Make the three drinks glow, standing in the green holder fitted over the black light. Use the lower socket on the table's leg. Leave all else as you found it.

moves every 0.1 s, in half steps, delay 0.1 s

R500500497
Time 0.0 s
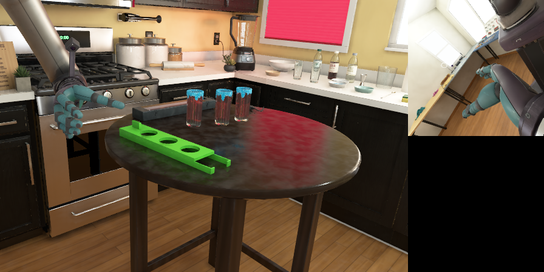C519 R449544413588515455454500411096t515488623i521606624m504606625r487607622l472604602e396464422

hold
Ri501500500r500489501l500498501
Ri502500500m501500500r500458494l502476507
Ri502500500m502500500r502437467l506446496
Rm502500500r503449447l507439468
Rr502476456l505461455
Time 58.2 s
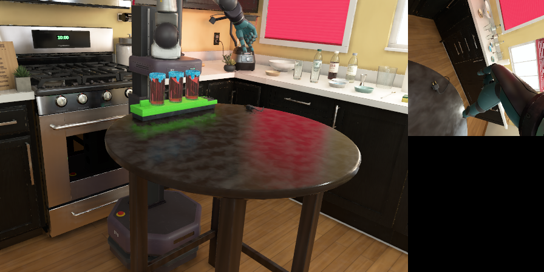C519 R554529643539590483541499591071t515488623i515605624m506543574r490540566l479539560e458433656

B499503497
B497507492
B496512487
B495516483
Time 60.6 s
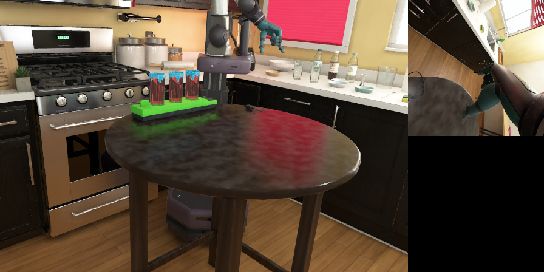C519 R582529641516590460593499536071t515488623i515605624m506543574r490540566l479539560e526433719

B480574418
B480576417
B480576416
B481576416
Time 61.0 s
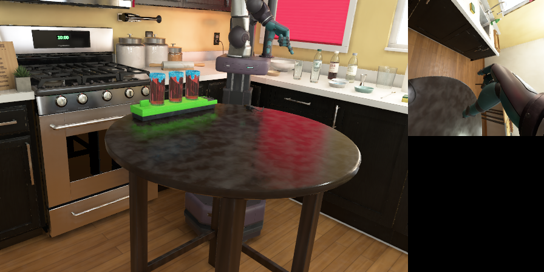C519 R589529636506590457599499512071t515488623i515605624m506543574r490540566l479539560e554433725

B481576416
B480576416
B480576416
B480575417
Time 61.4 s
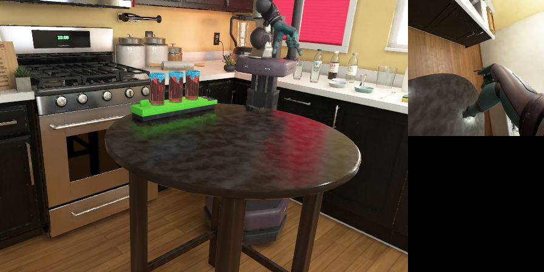C519 R595529629495590457599499488071t515488623i515605624m506543574r490540566l479539560e583433724

B481574418
B481573420
B481572421
B481571422
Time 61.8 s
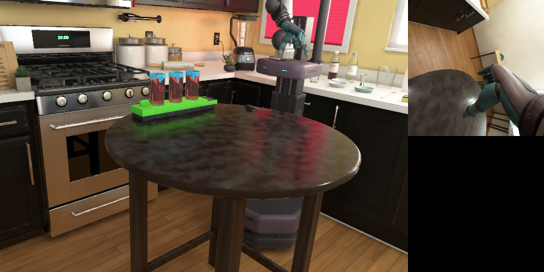C519 R599529621485590460593499464071t515488623i515605624m506543574r490540566l479539560e609433716

B481569424
B482567426
B483564429
B483562431
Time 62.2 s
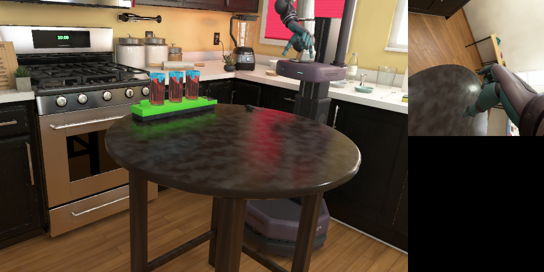C519 R602529613477590464583499445071t515488623i515605624m506543574r490540566l479539560e632433704

B483559434
B484557436
B485554440
B485552443
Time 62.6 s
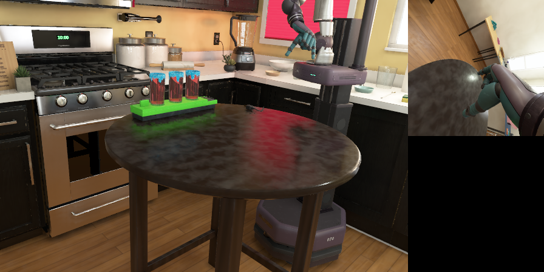C519 R602529606470590469571499430071t515488623i515605624m506543574r490540566l479539560e648433690

B486548447
B487545450
B488541454
B489538458
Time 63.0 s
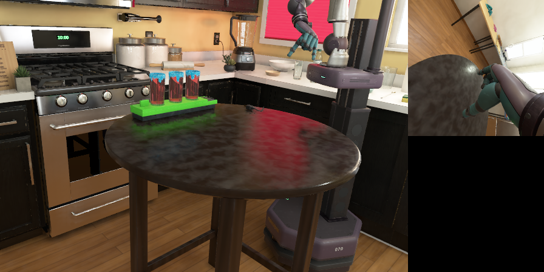C519 R601529600466590474560499420071t515488623i515605624m506543574r490540566l479539560e660433677

B490534462
B490530466
B491526471
B493522475
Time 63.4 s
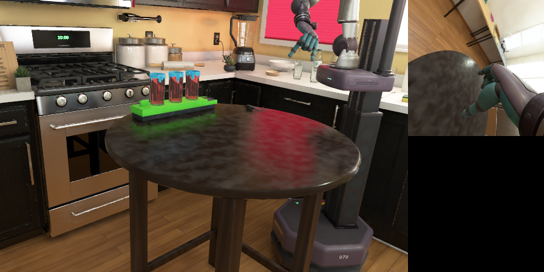C519 R600529597463590478551499414071t515488623i515605624m506543574r490540566l479539560e666433667

B494518479
B495514484
B496511489
B498507493
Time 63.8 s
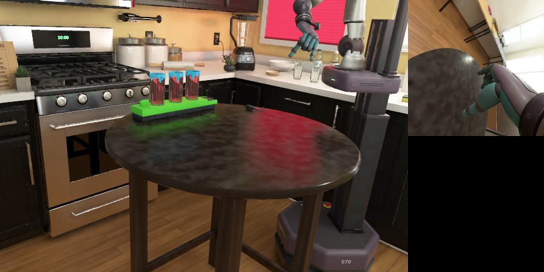C519 R599529595462590480546499411071t515488623i515605624m506543574r490540566l479539560e669433661

hold
hold
hold
hold
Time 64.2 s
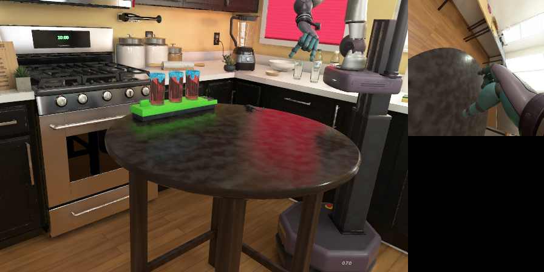C519 R599529594462590480545499411071t515488623i515605624m506543574r490540566l479539560e669433661

hold
hold
R500506503e500508500
R502522504e500524500
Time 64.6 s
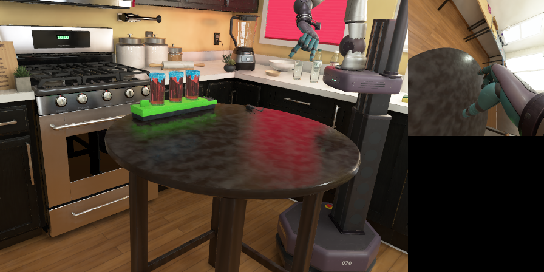C519 R599529594462590480545499411071t515488623i515605624m506543574r490540566l479539560e669433661

R502540504e499540502
R502554501e497550503
R502554501e500554500
R502544501e504548495
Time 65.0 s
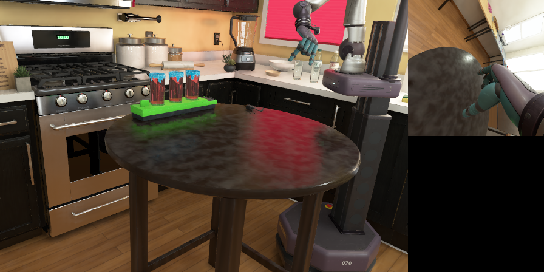C519 R599535594462590480545499411071t515488623i515605624m506543574r490540566l479539560e668440661

R502526501e507532495
Re503514497
hold
hold
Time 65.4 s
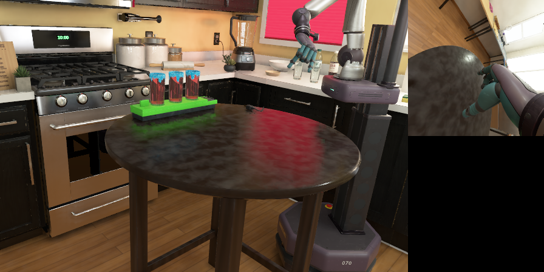C519 R599540594462590480545500411071t515488623i515605624m506543574r490540566l479539560e669444661

hold
hold
hold
hold
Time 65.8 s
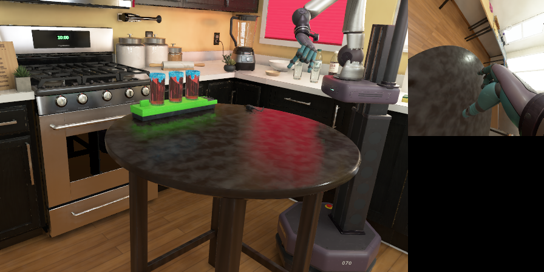C519 R599540594462590480545499411071t515488623i515605624m506543574r490540566l479539560e669444661

hold
hold
hold
hold
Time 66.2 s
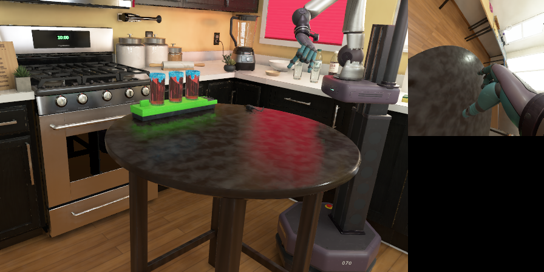C519 R599540594462590480545499411071t515488623i515605624m506543574r490540566l479539560e669444661

hold
hold
hold
hold
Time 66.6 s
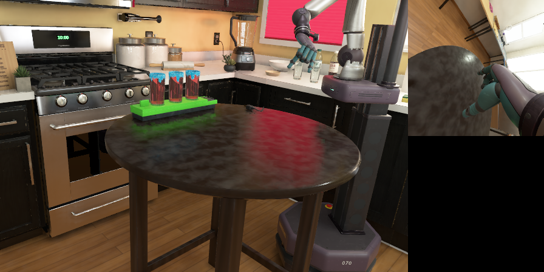C519 R599540594462590480545499411071t515488623i515605624m506543574r490540566l479539560e669444661

hold
hold
hold
hold
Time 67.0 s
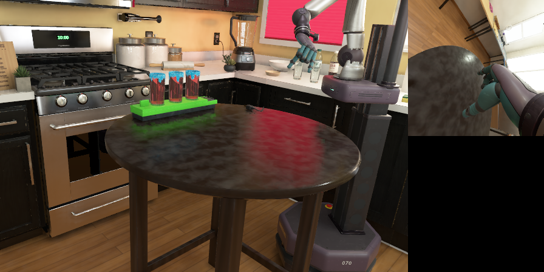C519 R599540594462590480545499411071t515488623i515605624m506543574r490540566l479539560e669444661

hold
hold
hold
hold
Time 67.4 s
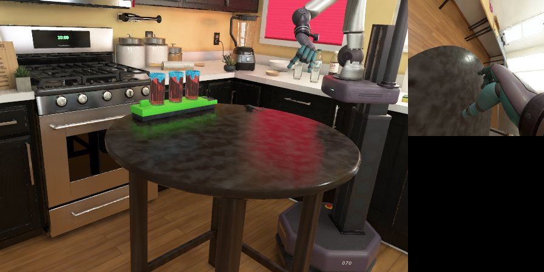C519 R599540594462590480545499411071t515488623i515605624m506543574r490540566l479539560e669444661

hold
hold
hold
hold
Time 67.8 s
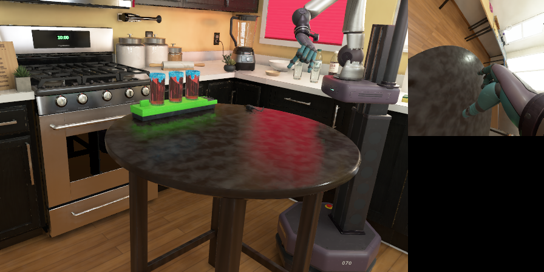C519 R599540594462590480545499411071t515488623i515605624m506543574r490540566l479539560e669444661

hold
hold
hold
hold
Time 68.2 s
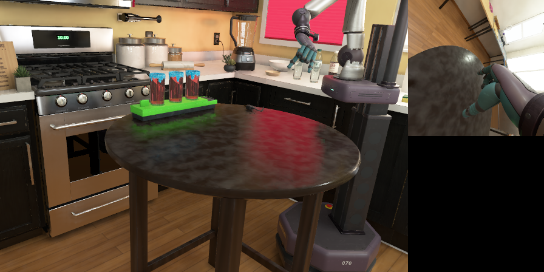C519 R599540594462590480545499411071t515488623i515605624m506543574r490540566l479539560e669444661

hold
hold
hold
hold
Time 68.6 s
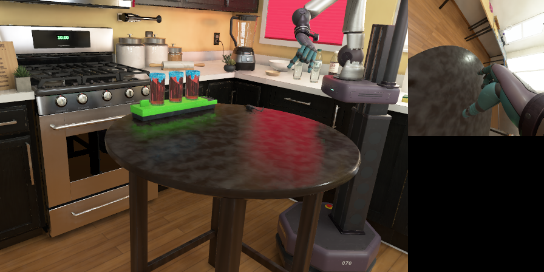C519 R599540594462590480545499411071t515488623i515605624m506543574r490540566l479539560e669444661

hold
hold
hold
hold
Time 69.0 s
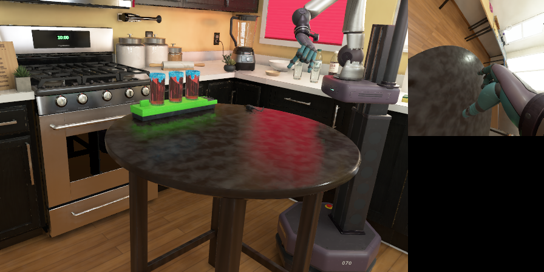C519 R599540594462590480545499411071t515488623i515605624m506543574r490540566l479539560e669444661

hold
hold
hold
hold
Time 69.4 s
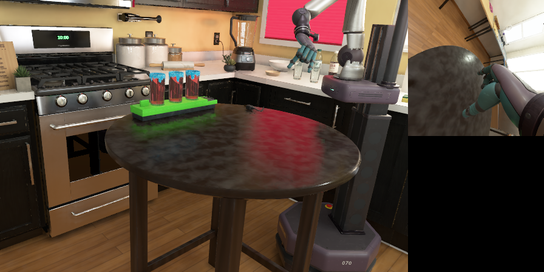C519 R599540594462590480545499411071t515488623i515605624m506543574r490540566l479539560e669444661

hold
hold
hold
hold
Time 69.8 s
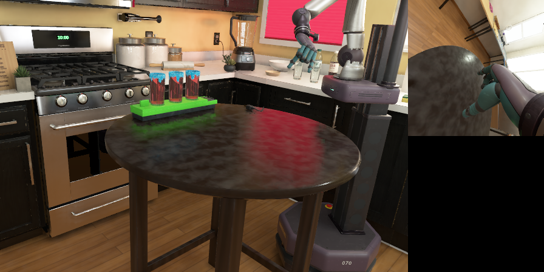C519 R599540594462590480545499411071t515488623i515605624m506543574r490540566l479539560e669444661

hold
hold
hold
hold
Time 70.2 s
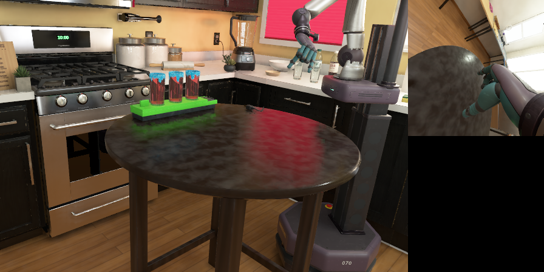C519 R599540594462590480545499411071t515488623i515605624m506543574r490540566l479539560e669444661

hold
hold
hold
hold
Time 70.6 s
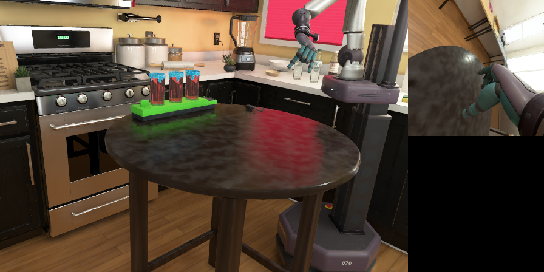C519 R599540594462590480545499411071t515488623i515605624m506543574r490540566l479539560e669444661

hold
hold
hold
hold
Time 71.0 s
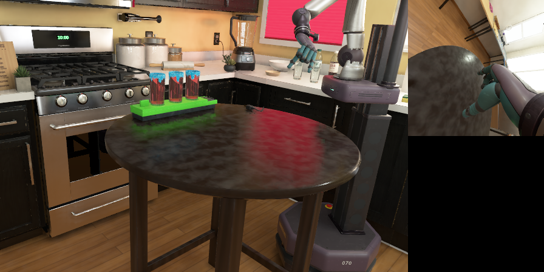C519 R599540594462590480545499411071t515488623i515605624m506543574r490540566l479539560e669444661

hold
hold
hold
R488504514500506503500t500508501i499496501
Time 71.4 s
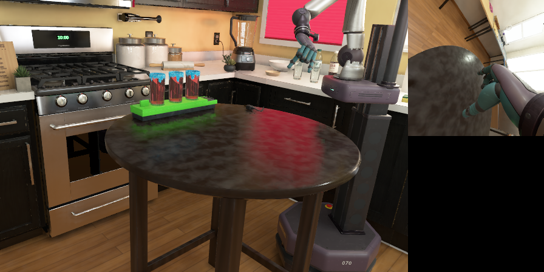C519 R599540594462590480545499411071t515488623i515605624m506543574r490540566l479539560e669444661

R472512526502514504500t500517501i499489501
R448522545503526508500t500516501i500489501
R427530556505536510500t500514500i500487500
R402532563508544509500t500514500i500488500
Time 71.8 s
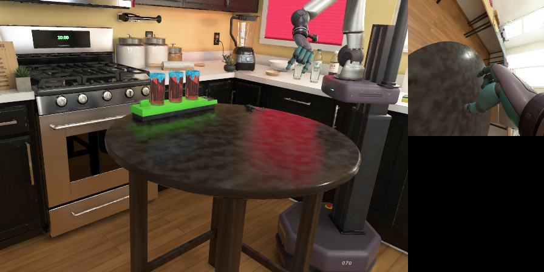C519 R594542599458589485537502407050t515504624i515594625m506543574r490540566l479539560e666444663

R382528562509548508500t500513500i500488500
R363518548510548501500t500506500i500488500
R356508531508544494500t500503500i500495500
R362504515509540489500t500502500i500495500
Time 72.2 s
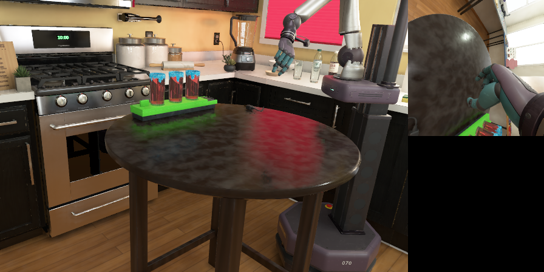C519 R574547609454589501511507401030t515516624i515578625m506543574r490540566l479539560e653447668

R377504510509540489500t500504500i500496500
R407514515511542494500t500501500i500498500
R435528529510544501500t501505499i501493499m500500499l500500499
R469548547509548511500t500499500i500501500m500501500l501500500
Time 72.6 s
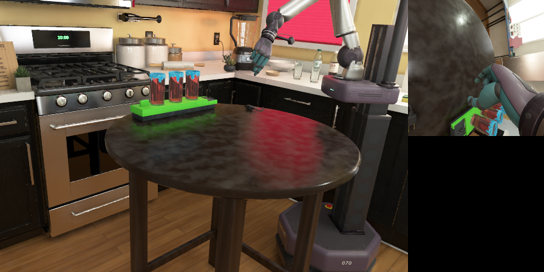C519 R555549612461591515489512401025t515519624i515575625m506543574r490540566l479539560e641451663

R493564563508550518500i500501500l501500500
R514576576507552525500m500500501
R524582582506552529500
R534586586505552531500
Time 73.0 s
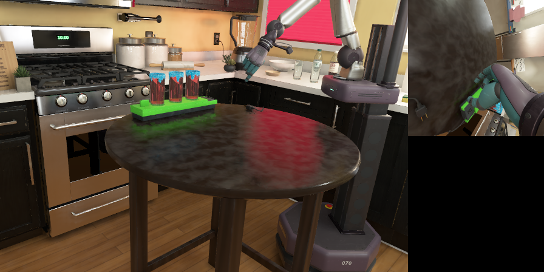C519 R553560622460586531460514409026t515518624i515575625m506544574r490540566l479539559e642450657

R537586588504552532500
R540582588504548532500e456522465
R537574583503544530500e442530476
R533560569503536524500e442532484
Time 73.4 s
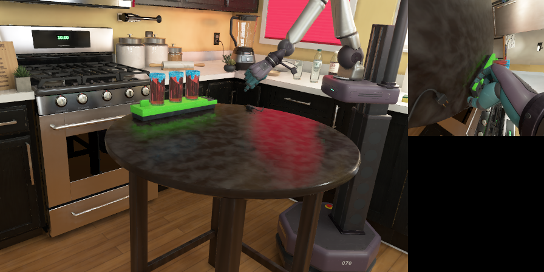C519 R558574636456578544435506424026t515518624i515575625m506543575r490540566l479539559e636453651

R525544551503528518500e449530485
R518526531
hold
hold
